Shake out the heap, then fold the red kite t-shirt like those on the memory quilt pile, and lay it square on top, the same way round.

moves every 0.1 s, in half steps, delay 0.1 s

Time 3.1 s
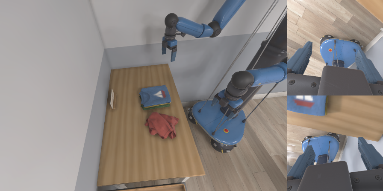C549 R533635450500600500453500588094e605602472 L593659351500600500453500588094e668607379

hold
B501501499
B503503498
B506505496
R499500497 B510508494
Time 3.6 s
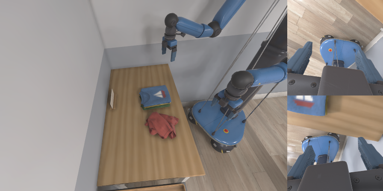C549 R532635450500600500454500589094e605602472 L593658351500600500454500589094e668607378

B513511492
B516514491
B519516489
B522519487
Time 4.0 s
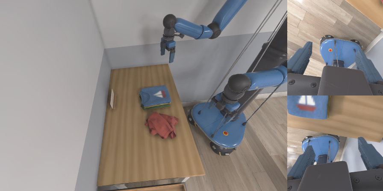C549 R529635447500600500456500590094e603602467 L587659346500600500456500590094e663607372

B524521485
B526522484
B528524482
B530526481
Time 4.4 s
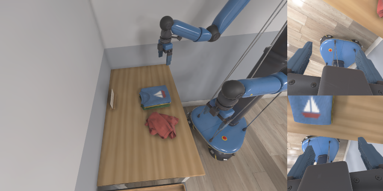C549 R524635441500600500460500592094e599602458 L577658337500600500460500592094e655607360

B532528480
B534528480
B535529479
B536530479
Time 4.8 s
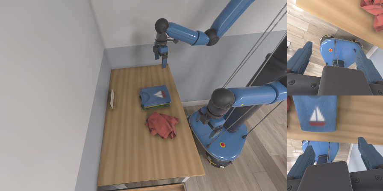C549 R517635434500600500466500594094e593602447 L563659327500600500466500594094e643607346

B536531478
B536531478
B535530478
B535530478
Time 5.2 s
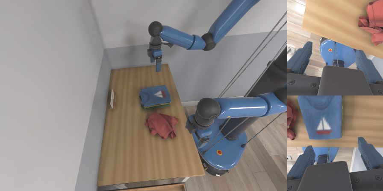C549 R508635426500600500472500596094e585602434 L547659316500600500472500596094e628607330

B535529478
B534528479
B533528480
B532527481
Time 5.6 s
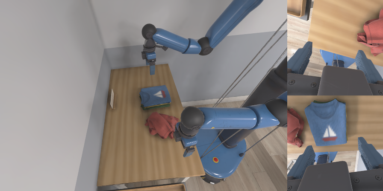C549 R500635420500600500479500598094e577602423 L531659308500600500479500598094e613607316

B530525482
L502498501 B527523483
B525522485
B523520486
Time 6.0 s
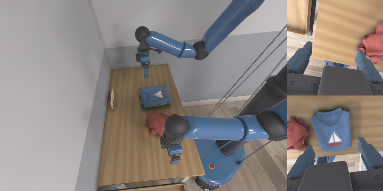C549 R492635414500600500484500599094e569602413 L518659301500600500484500599094e599607304

B520517488
B517515489
B514512491
B511510493
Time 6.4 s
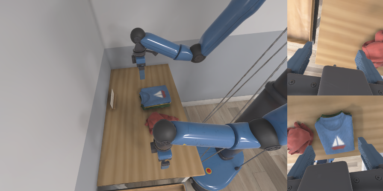C549 R487635411500600500488500599094e563602407 L508659297500600500488500599094e589607297

B508507495
B505504497
hold
hold
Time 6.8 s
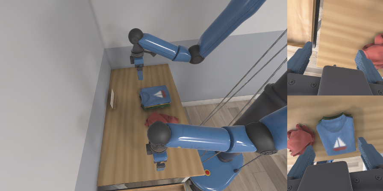C549 R485635410500600500489500599094e561602404 L505659295500600500489500599094e585607294

L505500505500502500500
L518508523500514500500
L533518544500528500500
L541522556500534500500
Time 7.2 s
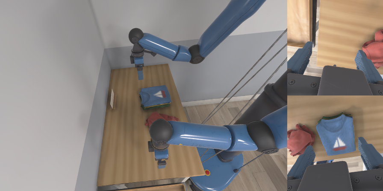C549 R485635410500600500489500599094e561602404 L508660299500600500496500600094e586608294

L543522558500536500500
L543522558500536500500
L541522556500534500500
L541524556500534500500
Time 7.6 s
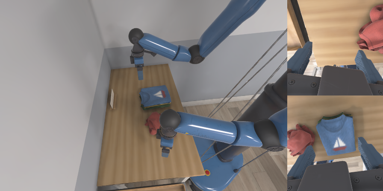C549 R485635410500600500489500599094e561602404 L517665312500600499524501597094e594610297

L541524556502534500500
L541522556502534500500
L543522554500534500500
L541522556500534500500
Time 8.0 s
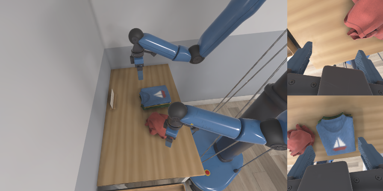C549 R485635410500600500489500599094e561602404 L526670324500600500548501588094e601612298

L540522552500532500500
L525512533502520500500
hold
L500500500
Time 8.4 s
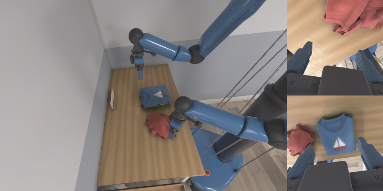C549 R485635410500600500489500599094e561602404 L533674333499600500563501577094e605612299

hold
hold
hold
R526520480500492500496 L504496489500508500500
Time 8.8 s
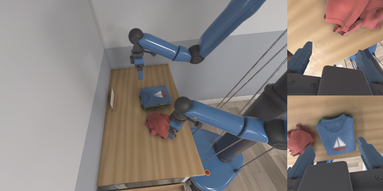C549 R485635410500600500489500599094e561602404 L532674333500600500563500577094e605612299

R550542460500486500492 L506494477500518500500
R562550450500484500500 L507494471500520500500
R562546450500482500489 L507492471500520500500
R559548451500482500500 L507494471500520500500
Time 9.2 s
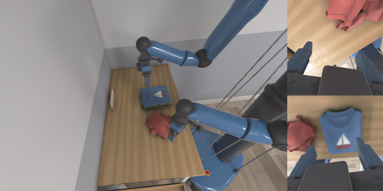C549 R495644402500600500479500598083e570606401 L533673328500600500572500569094e607612297

R559550453500482500496 L507494473500520500500
R559550453500482500500 L506494475498520500500
R557550453498484500496 L507494473498520500500
R559550451498484500500 L507496471500520500500
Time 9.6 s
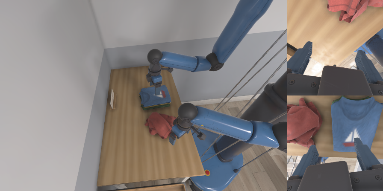C549 R508655391500600500466499594075e585611399 L535671322500600500582500557094e610613295

R559548451500482500496 L507494471500520500500
R559548451500482500500 L507494473500520500500
R559548451500482500497 L507494473498518500500
R559548453498484500500 L505494472498518500500
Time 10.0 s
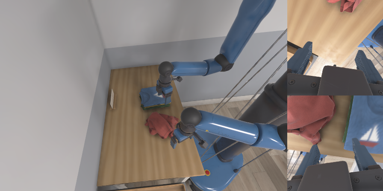C549 R521666381500600500454499589068e597613399 L537670316500600500590500544094e613613294

R557548453498484500496 L505494472500520500500
R557548453500482500500 L507494473500520500500
R559548453500482500496 L506494475500518500500
R559550451498484500500 L505496485500512500500
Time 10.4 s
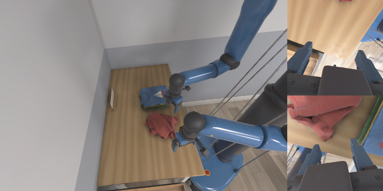C549 R534676370499600501442499582060e606613401 L538669310500600500595500530094e616613293

R555544455498484500500
R535528474 L500500500
hold
R500500500
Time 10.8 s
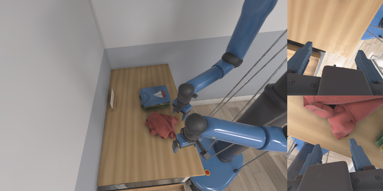C549 R543684363499600500435499576060e610613404 L538669308500600500596500526094e617613293

hold
hold
hold
R485508491500502500496
R470518485500506500492
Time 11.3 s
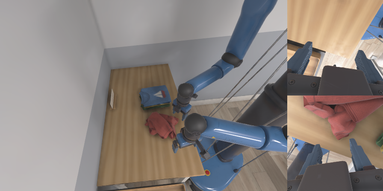C549 R543684363500600500435500576060e611613404 L538669308500600500596500527094e617613293

R466522484500506500500
R472524487500506498488
R477524490500508498500
R483524493500508500500
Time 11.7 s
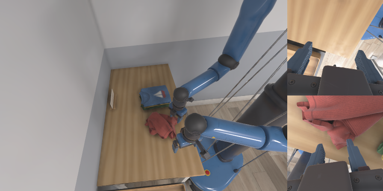C549 R537689360501600500439500579048e603613400 L538669308500600500596500527094e617613293

R490526496
R494528497
R496530497
R496530497
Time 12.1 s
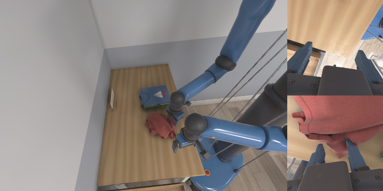C549 R534695359501600500442500581048e599613397 L538669308500600500596500527094e617613293

R498528498
R498522500
R500518500
R500514500
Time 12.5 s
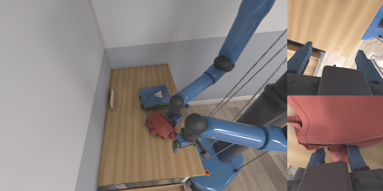C549 R533701358501600500442500581048e597613396 L538669308500600500596500527094e617613293

R500512500
R502512500
hold
hold
